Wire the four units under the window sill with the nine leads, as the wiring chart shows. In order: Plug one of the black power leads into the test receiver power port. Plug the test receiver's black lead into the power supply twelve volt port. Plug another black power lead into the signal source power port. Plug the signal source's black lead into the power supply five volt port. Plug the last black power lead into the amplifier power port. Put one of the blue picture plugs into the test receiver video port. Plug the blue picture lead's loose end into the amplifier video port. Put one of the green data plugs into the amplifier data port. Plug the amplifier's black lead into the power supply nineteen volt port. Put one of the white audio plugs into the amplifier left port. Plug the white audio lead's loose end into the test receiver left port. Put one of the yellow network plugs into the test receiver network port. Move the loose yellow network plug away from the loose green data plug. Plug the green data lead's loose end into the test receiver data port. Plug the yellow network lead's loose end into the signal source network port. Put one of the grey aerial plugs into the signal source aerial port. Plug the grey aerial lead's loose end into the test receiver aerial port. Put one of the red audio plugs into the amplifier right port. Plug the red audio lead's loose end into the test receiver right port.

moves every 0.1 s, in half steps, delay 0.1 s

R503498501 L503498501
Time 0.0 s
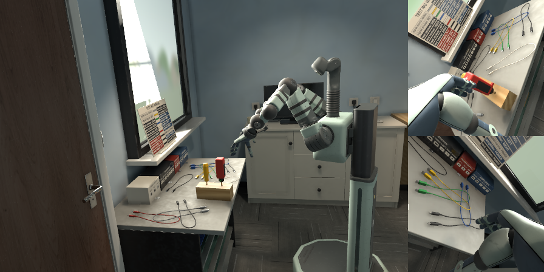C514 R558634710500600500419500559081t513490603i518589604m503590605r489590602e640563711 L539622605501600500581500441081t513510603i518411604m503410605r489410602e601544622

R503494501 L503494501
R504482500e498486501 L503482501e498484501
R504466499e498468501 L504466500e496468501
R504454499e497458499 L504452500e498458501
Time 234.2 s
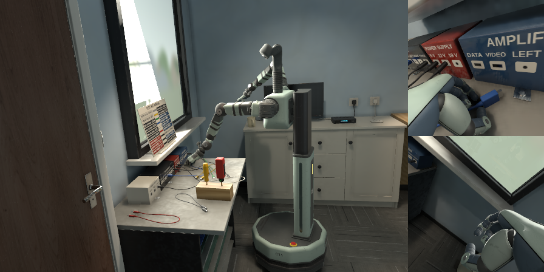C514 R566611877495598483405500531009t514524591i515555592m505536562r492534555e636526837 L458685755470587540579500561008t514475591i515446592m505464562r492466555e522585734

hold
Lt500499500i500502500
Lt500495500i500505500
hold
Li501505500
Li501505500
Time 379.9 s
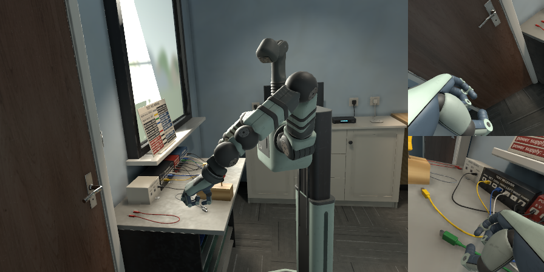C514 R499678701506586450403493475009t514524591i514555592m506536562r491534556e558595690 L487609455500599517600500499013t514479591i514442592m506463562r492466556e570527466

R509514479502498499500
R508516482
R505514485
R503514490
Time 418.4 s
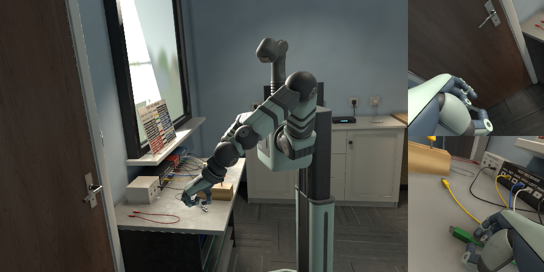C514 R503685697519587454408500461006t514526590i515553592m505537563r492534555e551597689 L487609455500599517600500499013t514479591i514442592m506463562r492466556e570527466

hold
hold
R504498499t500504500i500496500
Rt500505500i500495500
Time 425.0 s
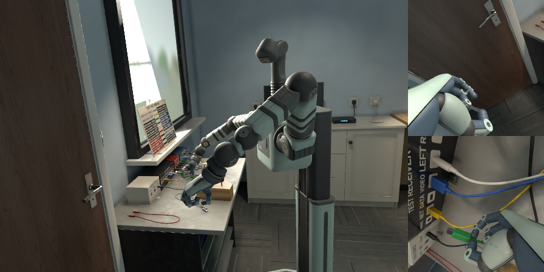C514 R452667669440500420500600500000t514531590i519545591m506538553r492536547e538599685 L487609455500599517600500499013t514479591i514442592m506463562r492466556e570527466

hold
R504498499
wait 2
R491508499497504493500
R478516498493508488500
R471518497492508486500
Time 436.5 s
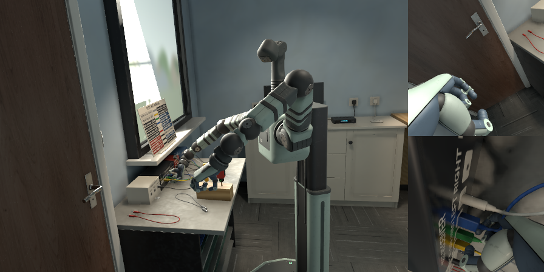C514 R432673674429501430513599489013t514522590i514558591m506537562r492533558e522605695 L493609479500599517600500499013t514479591i514442592m506463562r492466556e576527490

hold
Rr499500500
Rr499500499
hold
Rr500500498
hold
R506498500r501501499
R511498500
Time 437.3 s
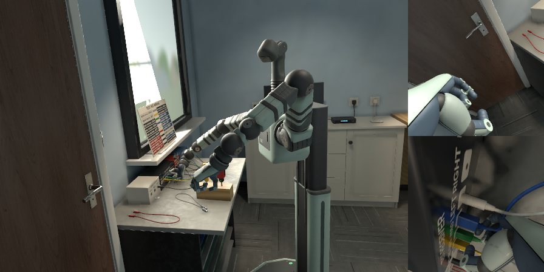C514 R432673674429501430513599489012t514522590i514557591m506537563r491533556e522605695 L493609479500599517600500499013t514479591i514442592m506463562r492466556e576527490

R515498500
R515500500
R513500501
R513498501
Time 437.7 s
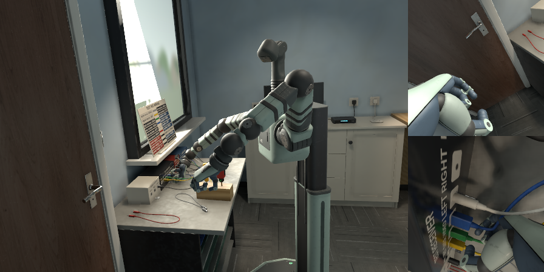C514 R435673674429501430513599489012t514522590i514557591m506537563r492534556e524604697 L493609479500599517600500499013t514479591i514442592m506463562r492466556e576527490

R513498501
R513498501499500498500r500499499
R514498499
R513496499
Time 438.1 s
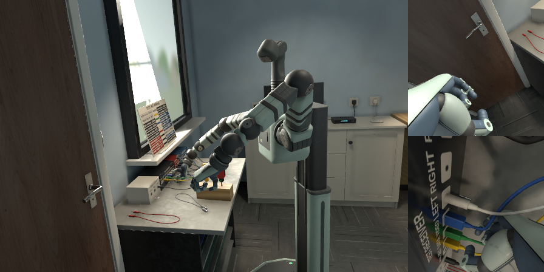C514 R438673674429501430514598488012t514522590i514557591m506537563r492534555e526603699 L493609479500599517600500499013t514479591i514442592m506463562r492466556e576527490

R513496501
R513494501502498499500
R513494499r500500501
R513496499
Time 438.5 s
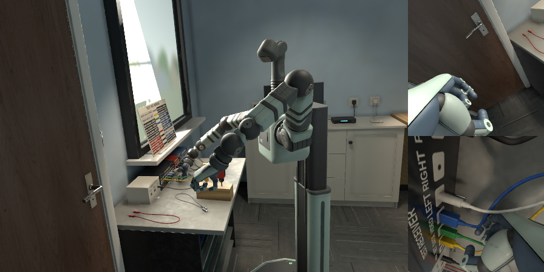C514 R440672675430502429514598489012t514522590i514557591m506537563r492533555e528602701 L493609479500599517600500499013t514479591i514442592m506463562r492466556e576527490

R513496501
R513494501
R511490500r500501500
R509490501
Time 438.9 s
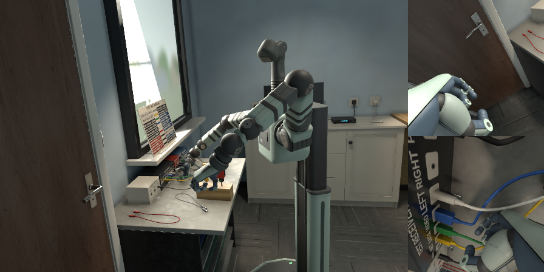C514 R442672675430502429514598489012t514522590i514557591m506537563r492533556e530600702 L493609479500599517600500499013t514479591i514442592m506463562r492466556e576527490

R509490501
R510488498r499500500
R509488501
R509488501
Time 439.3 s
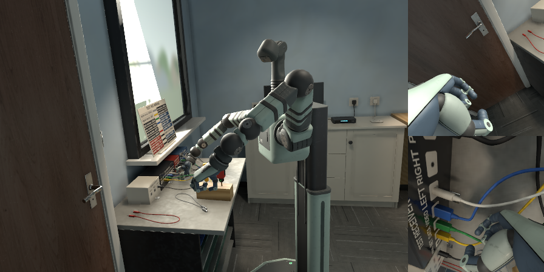C514 R444670675430502429514598489012t514522590i514557591m506537563r491534556e531599704 L493609479500599517600500499013t514479591i514442592m506463562r492466556e576527490

R508490499
R509490501r501500500
R509488501
R508488499
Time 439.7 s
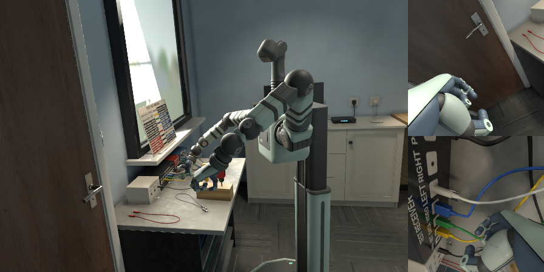C514 R445668675430502429514598489012t514522590i514557591m506537563r491534556e533597705 L493609479500599517600500499013t514479591i514442592m506463562r492466556e576527490

R507488497
R506488500
R507488501
R508488499
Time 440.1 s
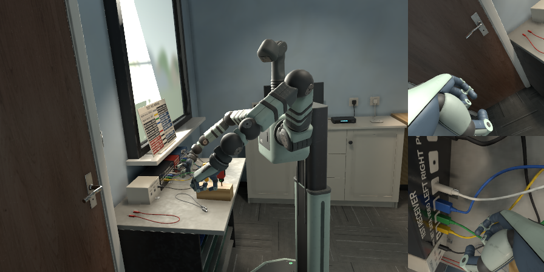C514 R446666675430502429514598489012t514522590i514557591m506537563r492534556e535596706 L493609479500599517600500499013t514479591i514442592m506463562r492466556e576527490

R507488497r500499500
hold
R504496500
hold
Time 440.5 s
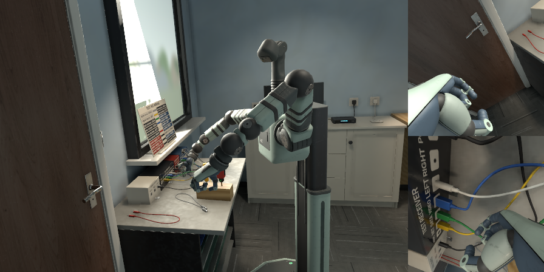C514 R447664675430502429514598489012t514522590i514557591m506537563r492533556e536594707 L493609479500599517600500499013t514479591i514442592m506463562r492466556e576527490

hold
R501494502510500498500
R500492504521500494500
R502492506526500494500
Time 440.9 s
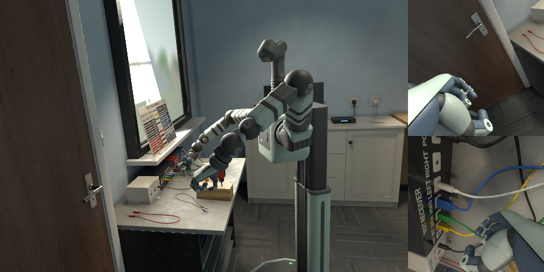C514 R447664676430507429515599494012t514522590i514557591m506537563r492533556e536594707 L493609479500599517600500499013t514479591i514442592m506463562r492466556e576527490

R501490504527500493500r500501499
R501488504529500493500
R502486506534500493500
R503484503538500491500
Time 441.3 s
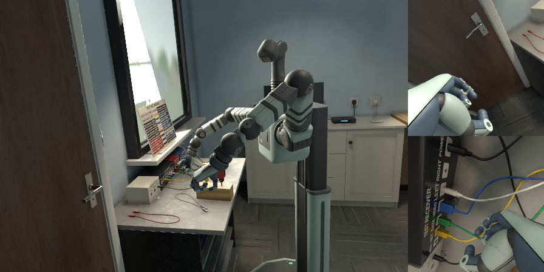C514 R447663677430526433521597516012t514522590i514557591m506537563r492534555e536590707 L493609479500599517600500499013t514479591i514442592m506463562r492466556e576527490

R504480500539500491500
R504480500538500491500r500500501
R504484500531500492500
R503492501517500495500
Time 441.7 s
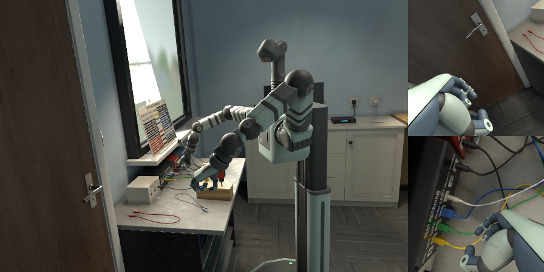C514 R448660678433548443527587542012t514522590i514557591m506537563r492534555e533586706 L493609479500599517600500499013t514479591i514442592m506463562r492466556e576527490

R502496499
hold
hold
hold
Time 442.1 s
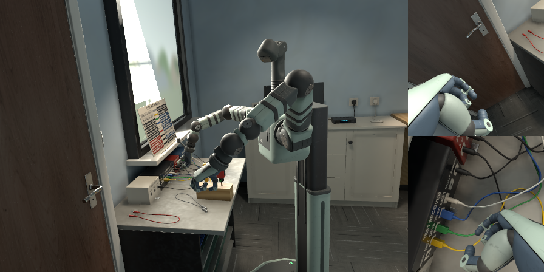C514 R448659678434552446528584546012t514522590i514557591m506537563r492534556e532585705 L493609479500599517600500499013t514479591i514442592m506463562r492466556e576527490

hold
hold
R500500500
hold
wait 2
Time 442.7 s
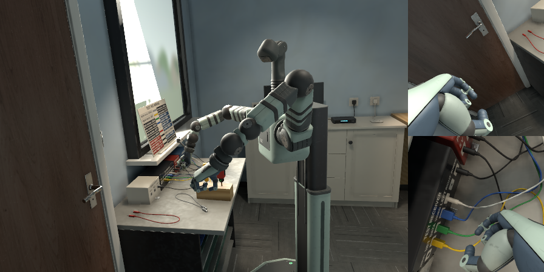C514 R447659678434552446528584546012t514522590i514557591m506537563r492534556e531585705 L493609479500599517600500499013t514479591i514442592m506463562r492466556e576527490

R510498498512480497500
R516498496521460494500t500503499i500497499m500500499r500500499
R523500493527448493500t500501500i500499500m499500500
R530504490533440496500t500502500i500498500
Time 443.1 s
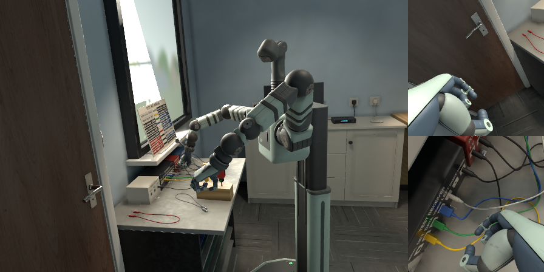C514 R450660677447559440520578559010t514523590i514555591m506537562r492534555e530584704 L493609479500599517600500499013t514479591i514442592m506463562r492466556e576527490

R538508487535436501500t501505499i501495499m500500498r500500498e498502501
R540510486535438506500t500499500i500499500m501500500r500500501
R544512487534436510500t501503499i501497499m500500499r500499500
R544512487531436513500t500498501i499502501m500500501r500500501
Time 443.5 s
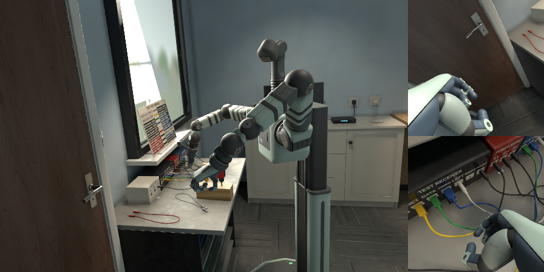C514 R460663674478577440478556580007t514525590i515553591m506536561r492534555e532584706 L493609479500599517600500499013t514479591i514442592m506463562r492466556e576527490

R546512486526438517500
R549514483524436523500m500500501
R552516484521436526500i500501500
R554520485518436529500
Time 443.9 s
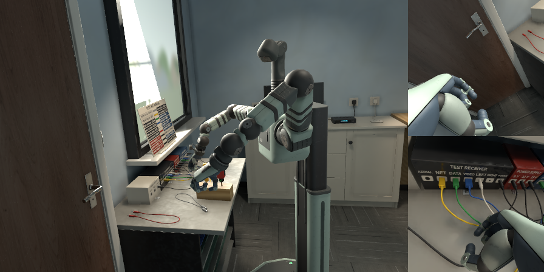C514 R469666671491585448439536570009t514524590i515554592m505536562r492534555e539585709 L493609479500599517600500499013t514479591i514442592m506463562r492466556e576527490

R555520482513436532500
R557522481506436532500
R563526481503438533500
R563528481500444532500
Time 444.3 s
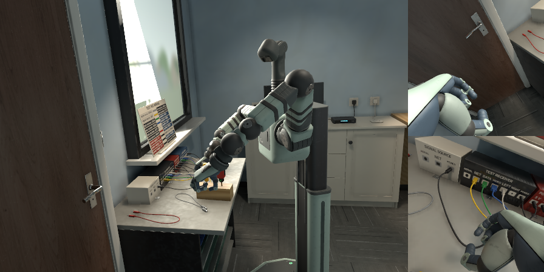C514 R482671667495588453407513534009t514524590i515555592m505536562r492534555e556588714 L493609479500599517600500499013t514479591i514442592m506463562r492466556e576527490

R558528483498462522500
R544526487
R526516490499496503500
hold
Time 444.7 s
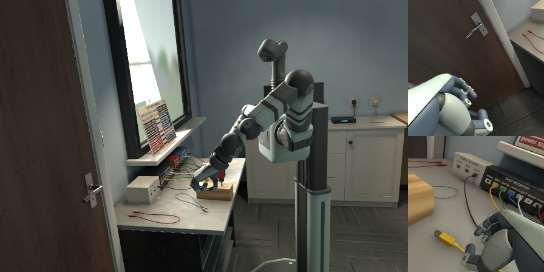C514 R493677664494587451401500512009t514524590i515555592m505536562r492534555e563589715 L493609479500599517600500499013t514479591i514442592m506463562r492466556e576527490

hold
hold
R499508487
R497516477
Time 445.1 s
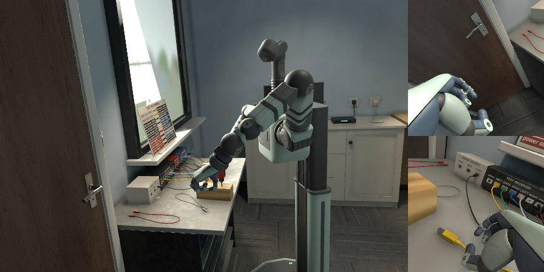C514 R493678663494587451401500512009t514524590i515555592m505536562r492534555e563589715 L493609479500599517600500499013t514479591i514442592m506463562r492466556e576527490

R496518480499500498500
R499516486
R502516488498500501500
R501516493
